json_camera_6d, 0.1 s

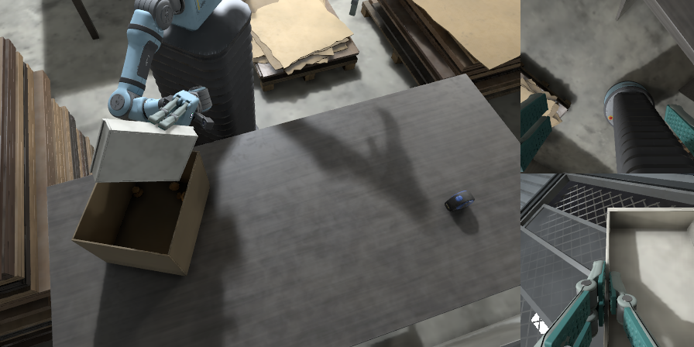R -225 -109 800, -24 42 -88, -43 76 48, 3. L 333 -575 1208, 1 46 89, -46 79 -41, 120. Camera 1068, -2 -47 -88
{"right": {"position": [-0.225, -0.109, 0.800], "rotation": [-0.871, -0.491, -0.002, -0.431, 0.762, 0.483], "gripper": 0.003}, "left": {"position": [0.333, -0.575, 1.208], "rotation": [0.887, 0.403, -0.225, -0.461, 0.789, -0.406], "gripper": 0.120}}

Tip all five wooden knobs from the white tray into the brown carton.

{"right": {"position": [-0.185, -0.102, 0.799], "rotation": [-0.894, -0.418, -0.160, -0.439, 0.744, 0.503], "gripper": 0.000}, "left": {"position": [0.333, -0.575, 1.208], "rotation": [0.887, 0.402, -0.225, -0.461, 0.789, -0.407], "gripper": 0.120}}
